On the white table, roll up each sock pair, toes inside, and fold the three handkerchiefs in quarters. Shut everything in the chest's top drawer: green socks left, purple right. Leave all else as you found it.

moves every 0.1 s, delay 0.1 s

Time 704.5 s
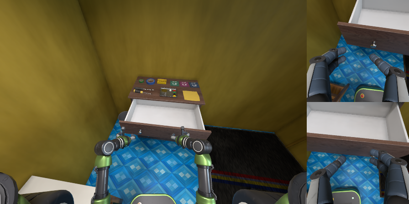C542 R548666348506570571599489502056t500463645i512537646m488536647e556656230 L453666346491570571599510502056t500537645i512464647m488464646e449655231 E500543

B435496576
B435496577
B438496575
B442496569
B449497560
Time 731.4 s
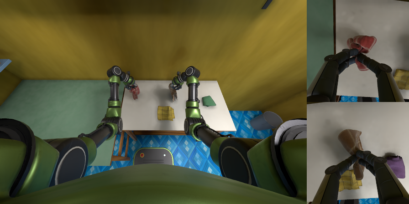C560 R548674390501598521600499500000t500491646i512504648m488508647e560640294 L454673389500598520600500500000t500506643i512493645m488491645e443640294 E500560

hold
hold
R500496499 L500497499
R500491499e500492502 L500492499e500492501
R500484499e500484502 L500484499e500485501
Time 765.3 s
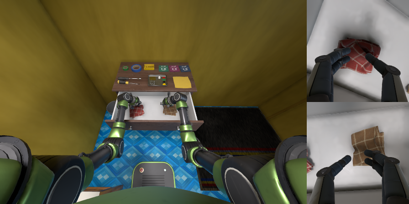C554 R531691385501593538600499500031t500475646i512523646m488523646e554648278 L458701388492598517587499550035t500527646i512474647m488474647e446646283 E500554

L501499499493477498500
L501499500493477498500
L501499500494477497500
L500501500495476497500
L500504501496476496500
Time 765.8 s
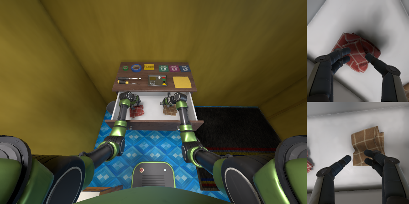C554 R531691385501593538600499500031t500475646i512523646m488523646e554648278 L458702388492600506568502573036t500527646i512474647m488474647e448645285 E500554

L499507502496476496500
L500510504496476496500
L500512503496476496500
L500514502497477496500
L500516501498482497500
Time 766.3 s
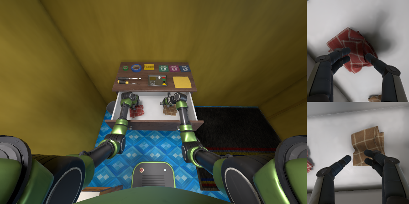C554 R531691385501593538600499500031t500475646i512523646m488523646e554648278 L458706389497600498541503591036t500527646i512474647m488474647e448644287 E500554

L500518500499488498500
L500516499
L500513499500497500500
L500508499
hold
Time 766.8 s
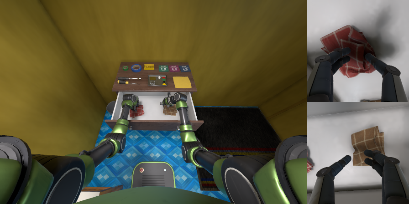C554 R531691385501593538600499500031t500475646i512523646m488523646e554648278 L458712389499600496530504595036t500527646i512474647m488474647e449643288 E500554

hold
L500500499
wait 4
L500499500499499500500
L501500501497499499500
L501501502496499498500
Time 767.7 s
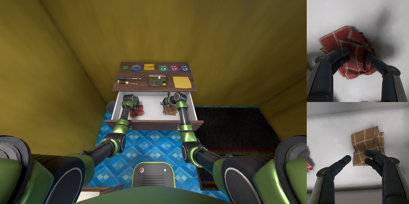C554 R531691385501593538600499500031t500475646i512523646m488523646e554648278 L458713389499600496530504595036t500527646i512474647m488474647e449643289 E500554

L501503501
L500503500
L500503499
L500502499
L500502499
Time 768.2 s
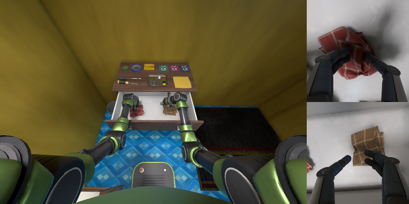C554 R531691385501593538600499500031t500475646i512523646m488523646e554648278 L458714389501600493529507595035t500527646i512474647m488474647e449642291 E500554

L500502499
L500503499
L500503499
L500504498t500501500
L500499499
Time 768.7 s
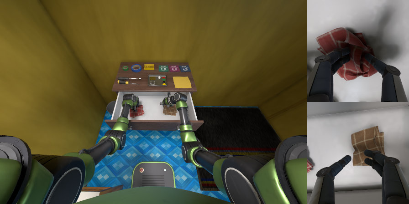C554 R531691385501593538600499500031t500475646i512523646m488523646e554648278 L458715390501600493529506595035t500526645i512474647m488474647e448642292 E500554

Lt500502500
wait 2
Lt500502501
hold
L500500498t500505501i500496500m500496500
L500500497t500514500i500488500m500488500
L499501496t500520499i500485500m500486500
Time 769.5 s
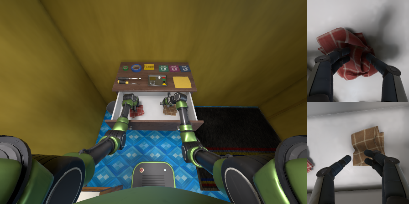C554 R531691385501593538600499500031t500475646i512523646m488523646e554648278 L458714390501600493529507595044t500531646i512470647m488470647e449642292 E500554

L499501495t500519499i500489500
L499501495t500514499
L499501495
L498501495
L498500495500500500500t500501500
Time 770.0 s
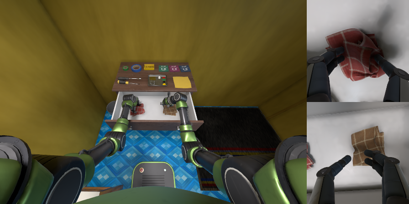C554 R531691385501593538600499500031t500475646i512523646m488523646e554648278 L458715388501600493529506595073t500550645i512460647m488460647e448643290 E500554

L498500494t500498500
L498500494501500500500t500496501
L499500494t500494501
L499500495t500494501
L499500496t500494501
